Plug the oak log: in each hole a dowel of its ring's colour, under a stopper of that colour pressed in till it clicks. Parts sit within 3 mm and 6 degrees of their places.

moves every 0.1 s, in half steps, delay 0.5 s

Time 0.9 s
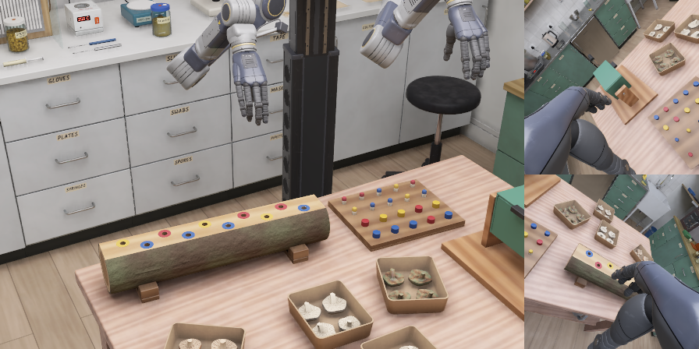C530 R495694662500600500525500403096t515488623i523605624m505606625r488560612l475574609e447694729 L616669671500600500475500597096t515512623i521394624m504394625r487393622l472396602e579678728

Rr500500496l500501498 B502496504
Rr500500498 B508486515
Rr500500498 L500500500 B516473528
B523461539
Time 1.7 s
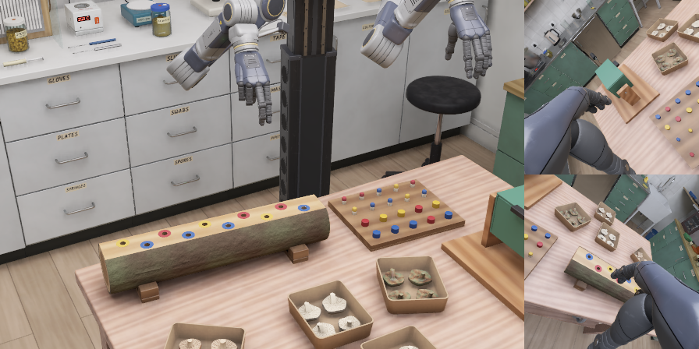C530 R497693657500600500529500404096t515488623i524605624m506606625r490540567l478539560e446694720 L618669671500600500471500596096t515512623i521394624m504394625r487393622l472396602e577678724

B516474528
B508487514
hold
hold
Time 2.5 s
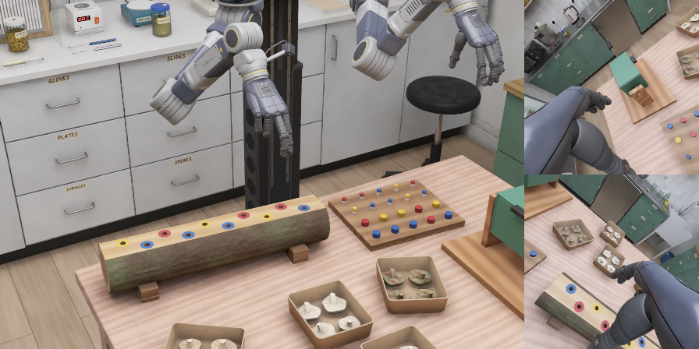C530 R505694624500600501547501412096t515488623i524605624m506606625r490540566l478539560e443694678 L621669661500600501453500588096t515512623i521394624m504394625r487393622l472396602e571678708

hold
L502498507
hold
Rt500501500i500499500m500499500
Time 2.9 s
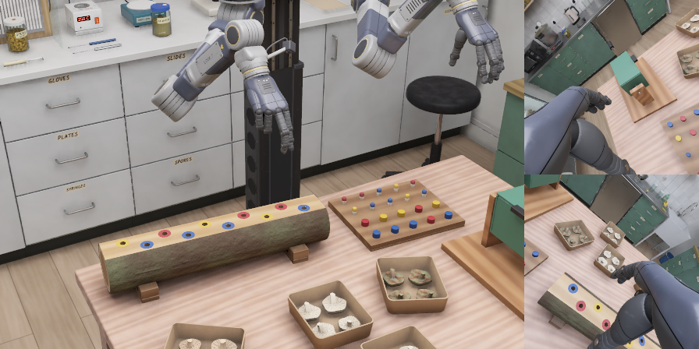C530 R505694625500600500547500412096t515488623i524605624m506606625r490540566l478539560e443694678 L621669662500600500453500588096t515512623i521394624m504394625r487393622l472396602e571678708

R510506506t500509501i500488501m500491500 L505500512e496494499
R526516512t500512501i500485501m500488500 L512500526e490494499
R541522520t500514501i500487500m500488500 L519498540e489488498
R551526523500498500500t500511500i500489500m500488500 L525498548e490482497
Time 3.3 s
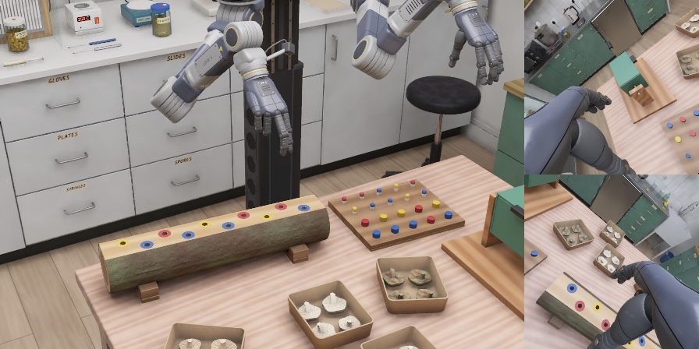C530 R505694625500600500547500412096t515488623i524605624m506606625r490540566l478539560e443694678 L620669662500600500453500588096t515512623i521394624m504394625r487393622l472396602e571678708

R554528526500496500500t500511500i500488500m500488500 L525498551e490480497
R554530526t500513500i500488500m500488500 L524498549e494484498
R553530524500496500500t500512500i500488500m500488500 L522498548e494482498
R553530524500496500500t500510500i500488500m500488500 L522498548e493474496
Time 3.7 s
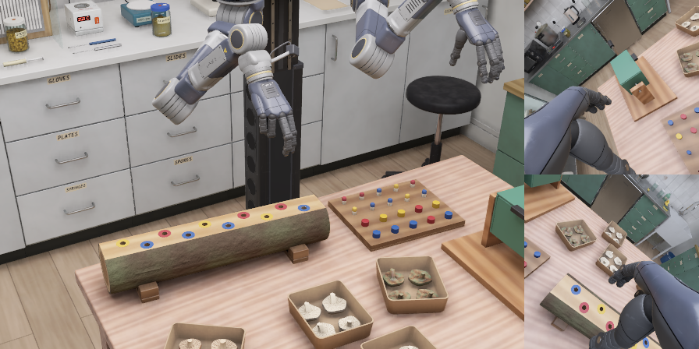C530 R510697627500600500547500412077t515500624i524590625m506594625r490540566l478539560e445696678 L623669666500600500453500588096t515512623i521394624m504394625r487393622l472396602e569677708

R553530524498496499500t500509500i500488500m500488500 L522500548e495474496
R553530524498494499500t500510500i500495500m500488500 L524500549e503474497
R553530524500494500500t500510500i500495500m500495500 L524498549e503470497
R553530524500496500500t500504500m500495500 L524498549e503466497
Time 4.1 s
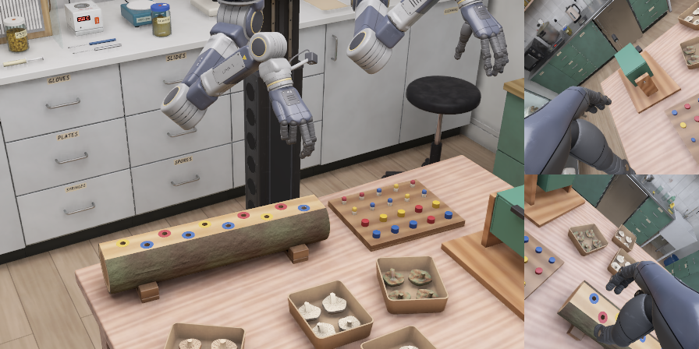C530 R522704631500600501549501413046t515515625i524575625m506579625r490540566l478539560e450699677 L628669677500600500453500588096t515512623i521394624m504394625r487393622l472396602e567672707

R551530523500496500500t500504500i500497500 L524500549e503468497
R551530523500494500500t500503499i500498499m500497499l501500499 L523498546e505464497
R551534523500494500500t500507498i499496499m500496498r500500497l501500497 L523498546e504462498
R547538522497496500500t500501500i500501500m501500500r500501500l501500500 L522500548e510460501
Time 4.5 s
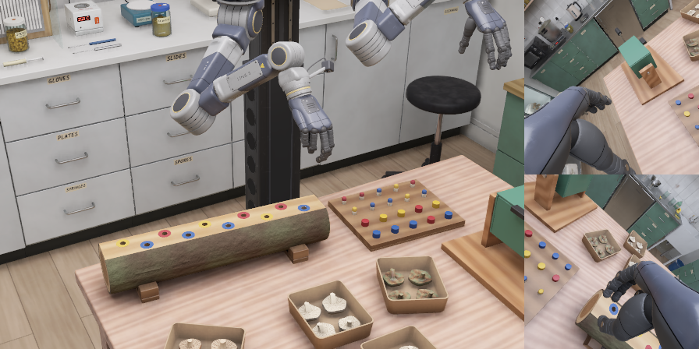C530 R533711636500600500553500415022t515527625i524565626m506565626r490540566l478539560e456702676 L633669687500600500453500588096t515512623i521394624m504394625r487393622l472396602e566666707

R541544520497496500500i500501501m500501501r500500501l500500501 L524500549e510460501
R537548518500494500500 L522498548e511458502
R529552515 L519498545e512456505
R522558511500496500500 L517500538e510458506
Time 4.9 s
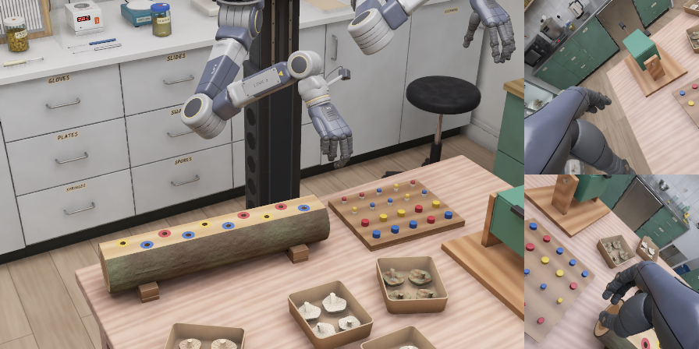C530 R545718641500600501556501417013t515532624i523560625m506561625r490540565l479539559e463705675 L638669697500600500453500588096t515512623i521394624m504394625r488393622l472396602e567658706

R515560507 L512498526e506468505
R506562505498498499500 Le503488503
R500556503 L499498504
R499544502
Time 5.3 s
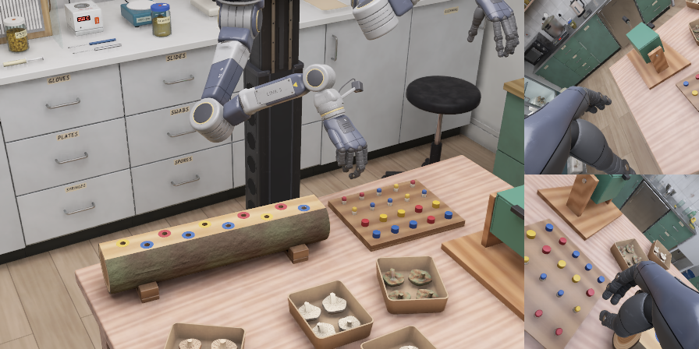C530 R553729644499600500559500419015t515531624i523562626m506562625r490540566l479539560e467709677 L643669707500600500453500588096t515512623i521394624m504394625r487393622l472396602e570648707

R500528500
R500510503
hold
hold
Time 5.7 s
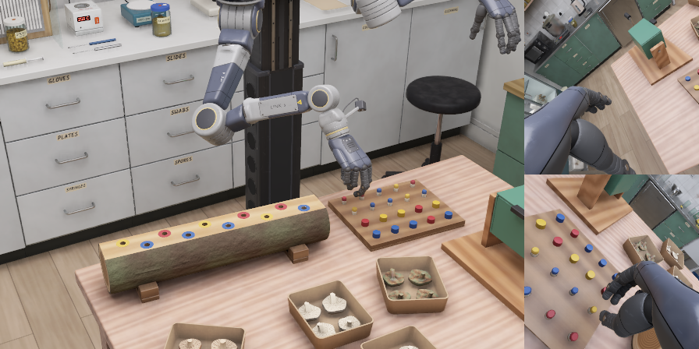C530 R556743645500600500560500420015t515531624i523562626m506562625r490540566l479539560e466715683 L645669710500600500453500588096t515512623i521394624m504394625r487393622l472396602e571644708

hold
hold
hold
L499500504
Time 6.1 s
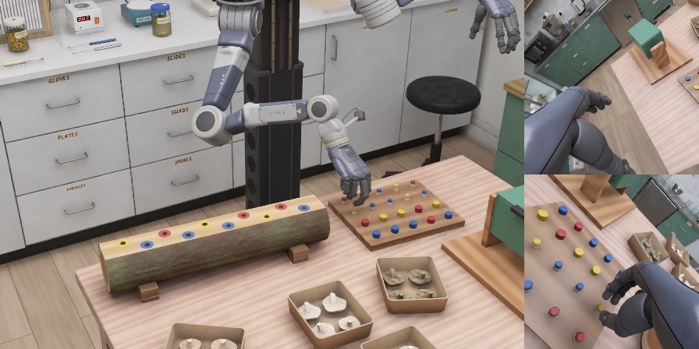C530 R556747645500600500560500420015t515531624i523562626m506562625r490540566l479539560e466716685 L644669710500600500453500588096t515512623i521394624m504394625r487393622l472396602e571644707

hold
R499498504
L500498503
R499498502
R500502500
R501518498
R501534498t500505500i500494500m500495500
R500532500
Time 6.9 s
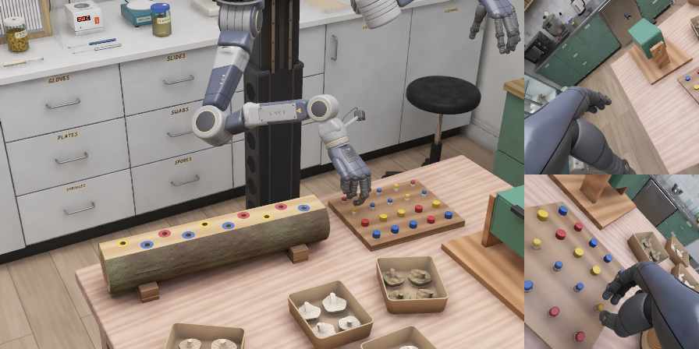C530 R556747645500600500560500420015t515531624i523562626m506562625r490540566l479539560e466716685 L644669710500600500453500588096t515512623i521394624m504394625r488393622l472396602e571644707

R499524502t500505500i500493500m500494500
R500512503t500505500i500493500m500494500
Rt500502499i500497499m500499499
Rt500506498i499496498m500498498r500501498l500500499
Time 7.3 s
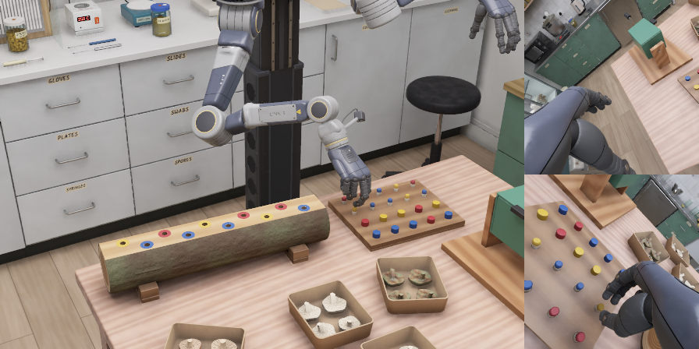C530 R556749645500600500560500420015t515532624i523561626m506562625r490540566l479539560e466718687 L645669710500600500453500588096t515512623i521394624m504394625r488393622l472396602e571644707

R499500502t501507497r500500497l500500497
Rt501505498i499498499m500498499r500500497
R499496502r500500497l501500497
R499484502r500500497e499490489
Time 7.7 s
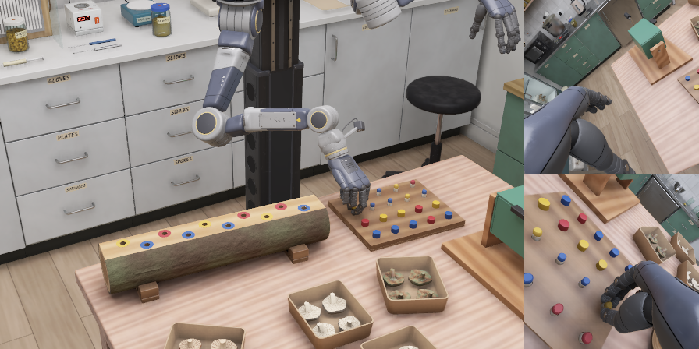C530 R556754645500600500560500420004t515536625i524554627m506555626r490540566l479539560e466719688 L645669710500600500453500588096t515512623i521394624m504394625r487393622l472396602e571644707

R499468502r500501498l500501498e500484482
R497444503r499501498e502480473
R491426498l500501499e500474469
R472418489500502500500r500501499l500500499e491472471
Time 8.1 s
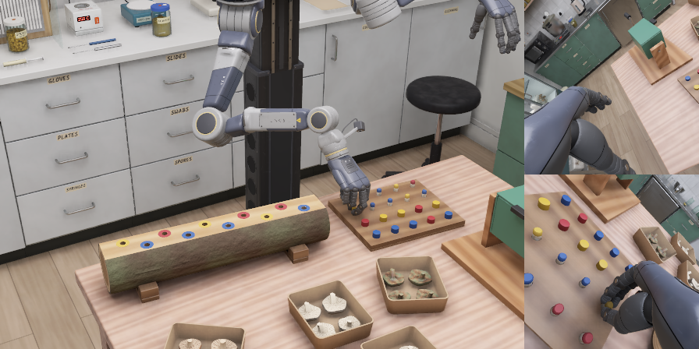C530 R556754645500600500560500420004t515537624i524554626m506557625r490540563l479539557e466719688 L645669710500600500453500588096t515512623i521394624m504394625r487393622l472396602e571644707

R452420480500504500500t500505499r500501499e476472479
R433432471500506500500i499497499m500497499
R419446465500508500500t501506498i499496498r500501499l500500499
R412458461502512501500m500497498r500501499
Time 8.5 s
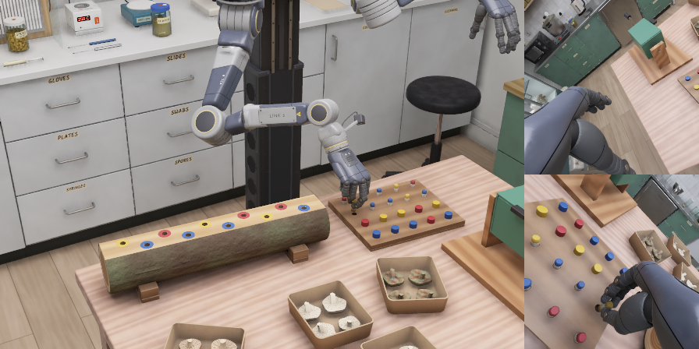C530 R555745645500600500560500420004t515537624i524555626m506556625r490541560l479540555e465714683 L645669710500600500453500588096t515512623i521394624m504394625r487393622l472396602e571644707

R409466462502516501500r500500499l500501499e456486512
R409472462500518500500i499497499r500500499e456488515
R409476459500518500500e460490519
R407480457500520500500e466492518
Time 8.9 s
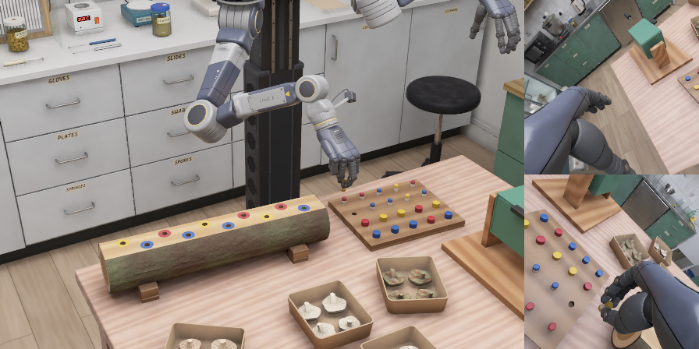C530 R543729639500600499557499418004t515537624i524554626m506556625r490542559l478540554e458710682 L645669710500600500453500588096t515512623i521394624m504394625r487393622l472396602e571644707

R406484459499522502500e469492518
R406486459499522502500e470492516
R406486459500522500500e474490515
R408490460500524500500e477490512
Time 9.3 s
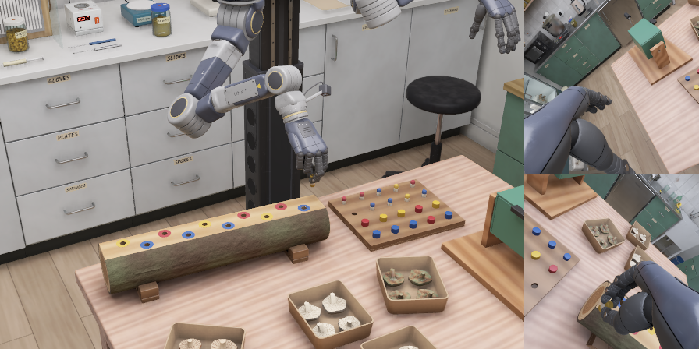C530 R523722630500600500547500412003t515537624i524554625m506556625r490542558l478541553e448708685 L644669710500600500453500588096t515512623i521394624m504394625r487393622l472396602e571644707

R408492460499524502500e479488509
R406492459499524502500e481488507
R407492457500524500500e483486504
R409494459500522500500e486484501
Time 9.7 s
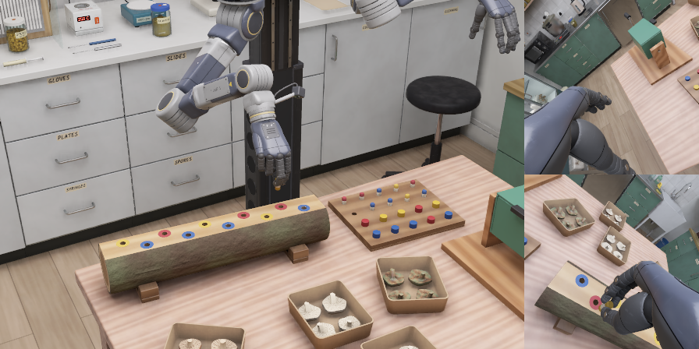C530 R502719620500600500531500405003t515537624i524555625m506556625r490542558l478541553e441706690 L644669710500600500453500588096t515512623i521394624m504394625r487393622l472396602e571644707

R408496460499522502500e484484500
R406496459499520502500e487482497
R406496459499520502500e488478492
R406496459499518502500
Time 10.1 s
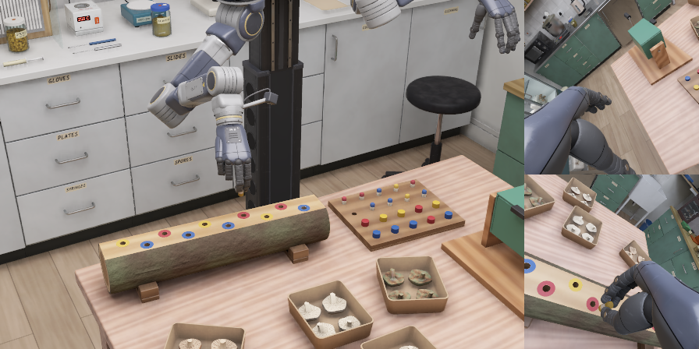C530 R481717610500600500513500401003t515537624i524555625m506556625r490542558l478541553e437703692 L644669710500600500453500588096t515512623i521394624m504394625r487393622l472396602e571644707

R408498460500514500500
R408498460498512499500
R410496460497510500500
R415496464499508502500e494464479
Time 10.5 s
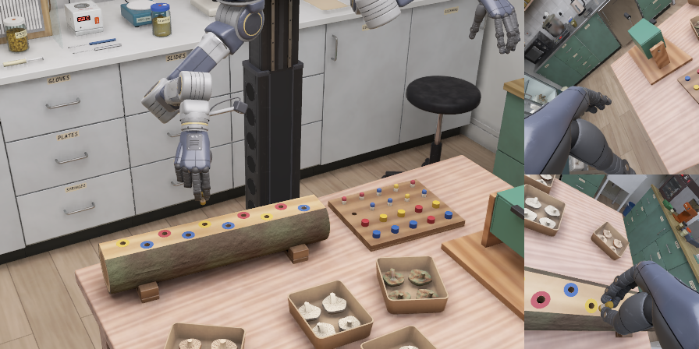C530 R460717600500600500497500400003t515537624i524555625m506556625r490542558l478541553e433699691 L644669710500600500453500588096t515512623i521394624m504394625r487393622l472396602e571644707

R427498469e497462476
R447498478499502502500e500472482
R466496487
R485498495
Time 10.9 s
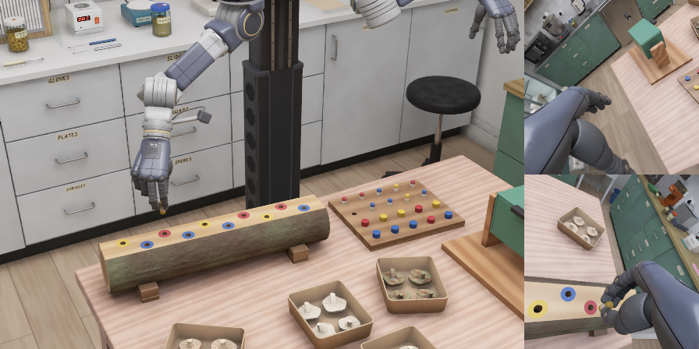C530 R438717591501600500486501401003t515537624i524555625m506556625r490542558l478541553e432693688 L644669710500600500453500588096t515512623i521394624m504394625r487393622l472396602e571644707

R497500500
R502502504
hold
hold
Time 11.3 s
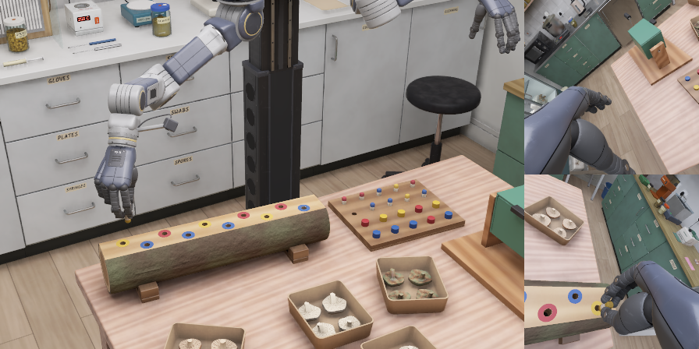C530 R424717584500600501483501401003t515537624i524555625m506556625r490542558l478541553e432687684 L644669710500600500453500588096t515512623i521394624m504394625r487393622l472396602e571644707

R500498503
hold
hold
hold
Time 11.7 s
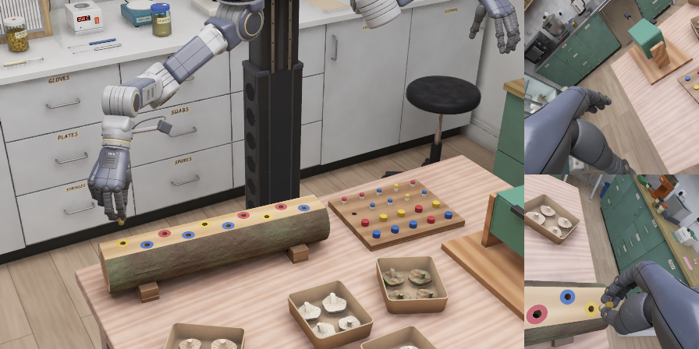C530 R423717583500600500483500401003t515537624i524555625m506556625r490542558l478541553e432687684 L644669710500600500453500588096t515512623i521394624m504394625r488393622l472396602e571644707

hold
hold
R503496505
hold
R502498504
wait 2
R500508497
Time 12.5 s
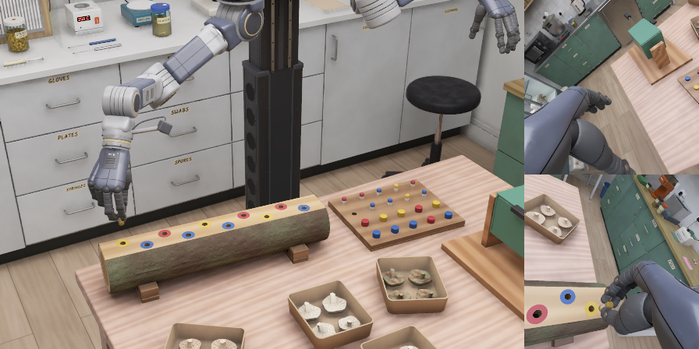C530 R423717583500600500483500401003t515537624i524555625m506556625r490542558l478541553e432687684 L644669710500600500453500588096t515512623i521394624m504394625r487393622l472396602e571644707

R498518493
R501522493
R501522496
R498526499
R500528500
R502524504
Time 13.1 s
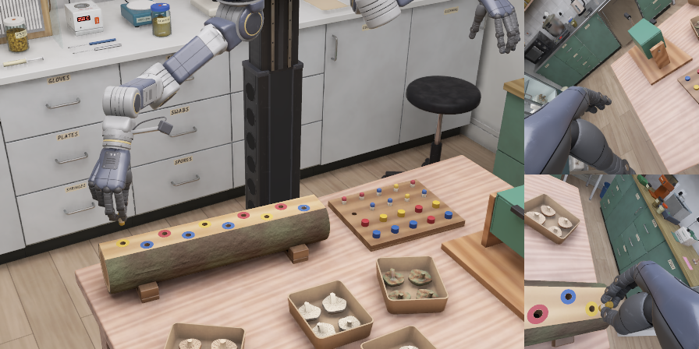C530 R423719583500600500483500401003t515537624i524555625m506556625r490542558l478541553e432688684 L644669710500600500453500588096t515512623i521394624m504394625r488393622l472396602e571644707

R502518504
R500514503
R500512503
hold
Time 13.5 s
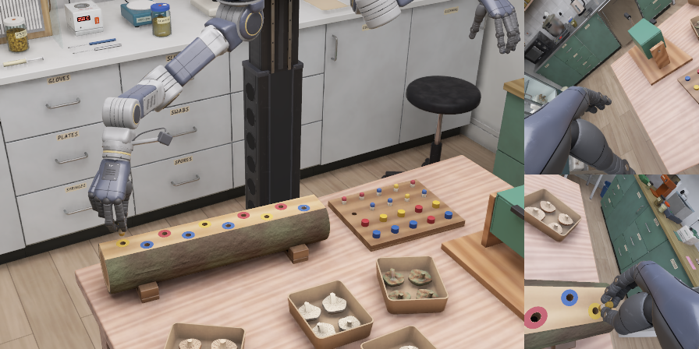C530 R422725581500600500483500401003t515537624i524555625m506556625r490542558l478541553e434690683 L644669710500600500453500588096t515512623i521394624m504394625r487393622l472396602e571644707

R502500504
hold
hold
R500502503
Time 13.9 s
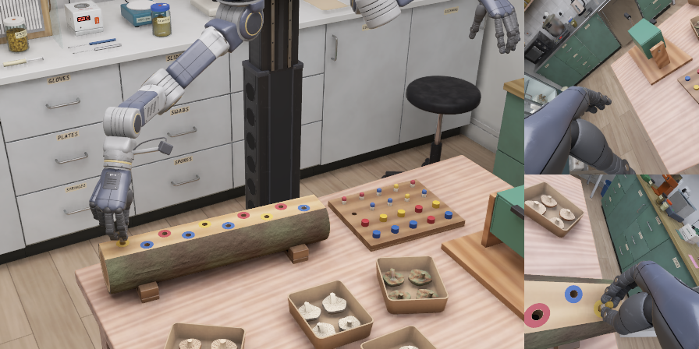C530 R422729581500600500483500401003t515537624i524555625m506556625r490542558l478541553e435691684 L644669710500600500453500588096t515512623i521394624m504394625r487393622l472396602e571644707

R502508501t500504499m500498499
R503508503t500501500i500499500m500499500
R502504504t500499500i500501500m500501500
R500498503t500498500i500503500m500502500
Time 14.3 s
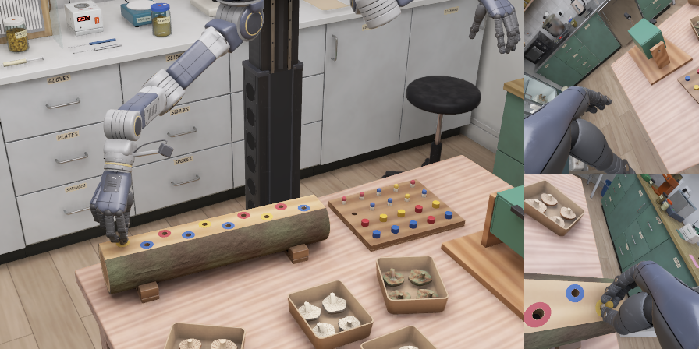C530 R423730581500600500483500401003t515537624i524555625m506556625r490542558l478541553e435692684 L644669710500600500453500588096t515512623i521394624m504394625r487393622l472396602e571644707

R500490503t500497500i500504500m500503500
R505474504
R512460508t500497500i500506500m500504500r500499502l500499501
R540458518t500495500i500507500m500506500r500499505
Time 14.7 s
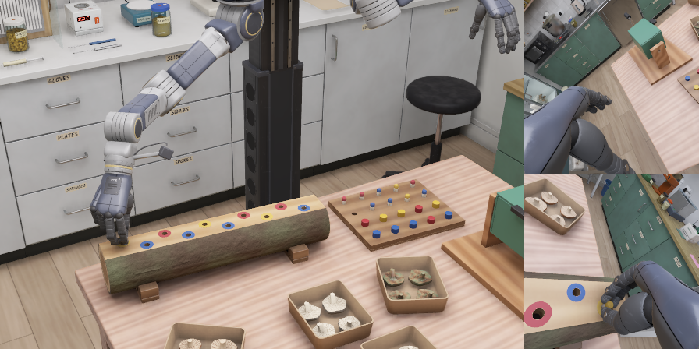C530 R423732581500600500483500401005t515536624i524555626m506557625r490542558l478541553e435692684 L644669710500600500453500588096t515512623i521394624m504394625r487393622l472396602e571644707

R572466530500498500500i500506500l501498503e493514518
R591482538500494500500r500499505l501498503e497522519
R600494541500490500500l501498503e507530516
R601498539500488500500r500500502l500500502e511530512
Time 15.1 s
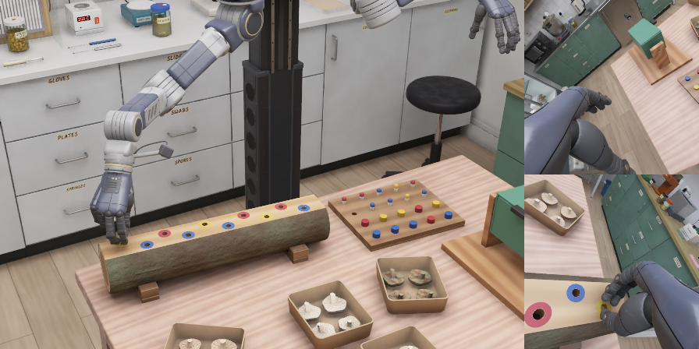C530 R423729581500600500483500401011t515533624i524559626m506560625r490542558l478541553e434691684 L644669710500600500453500588096t515512623i521394624m504394625r488393622l472396602e571644707

R602500540501488498500r500500501l500500502e512524508
R602498540501484498500r500500501
R602498540500482500500l501500502
R602500540500480500500
